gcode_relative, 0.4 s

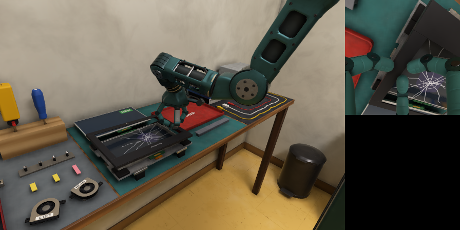R 434 59 878, 0 7 -100, 1 100 7, 21, tips 0 -23 136, 14 8 136, -15 9 136. Base. Camera -53 534 1269, 64 -62 -45, -67 -74 6

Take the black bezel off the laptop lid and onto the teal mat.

G91 G1 X-26.2 Y-92.4 Z-3.2 A-0.7 B-1.2 C0.0 S6.8
